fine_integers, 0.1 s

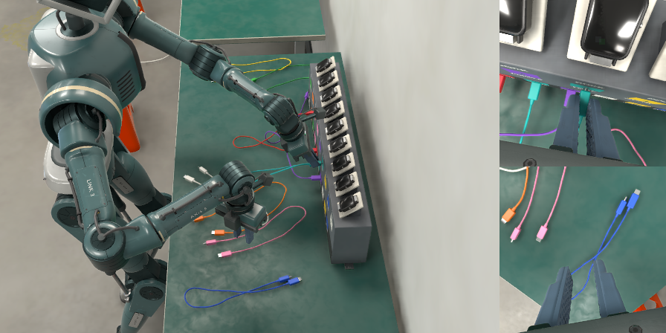R 404 -371 178, 4 6 -100, 83 -56 0, 24. L 599 -81 122, 47 1 -88, 1 -100 0, 9. Base. Camera 422 -1352 1427, 0 69 -72, 100 -3 -2
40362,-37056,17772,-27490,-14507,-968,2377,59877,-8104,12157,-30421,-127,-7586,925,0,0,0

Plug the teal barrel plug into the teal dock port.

40491,-37079,17697,-27477,-14499,-942,2377,61584,-8016,12037,-30338,-153,-8134,47,-6,1,0
